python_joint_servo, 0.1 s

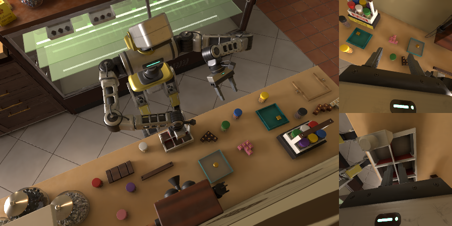R joints 89 16 -97 91 -91 83 -15, 435 -15 48, 0 -1 -100, 100 0 0, 16. L joints 96 60 -62 130 -112 104 72, 439 254 300, 70 15 -70, 21 -98 0, 68. Torso joints 426. Base. Camera 852 -161 1165, -45 13 -89, 39 92 -7
right.servo_j([1.554, 0.274, -1.690, 1.583, -1.592, 1.457, -0.265])
right.gripper.move(0.016)
left.servo_j([1.680, 1.050, -1.081, 2.262, -1.956, 1.822, 1.248])
left.gripper.move(0.068)
torso.move(0.426)
base.move(0.000, 0.000, 0.000)

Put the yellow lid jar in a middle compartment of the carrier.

right.servo_j([1.615, 0.325, -1.650, 1.640, -1.559, 1.497, -0.208])
left.servo_j([1.618, 1.139, -1.126, 2.300, -2.048, 1.835, 1.342])
